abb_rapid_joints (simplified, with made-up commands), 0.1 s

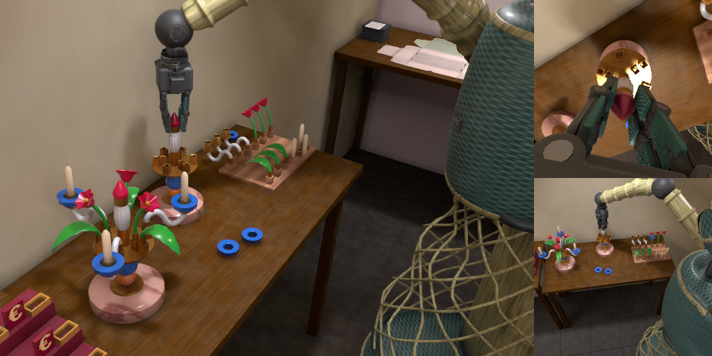R joints 128 -10 14 69 -4 -58 91, 903 15 253, 0 2 -100, -95 -30 -1, 25. Torso joints 665. Base. Camera 726 1263 885, -4 -85 -53, -100 0 8
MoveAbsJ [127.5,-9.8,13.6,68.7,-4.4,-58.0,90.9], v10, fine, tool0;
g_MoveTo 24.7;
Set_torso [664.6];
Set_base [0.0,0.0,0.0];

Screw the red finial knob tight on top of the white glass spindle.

MoveAbsJ [128.1,-13.8,7.5,68.6,3.6,-58.1,112.6], v300, fine, tool0;
g_MoveTo 0.0;
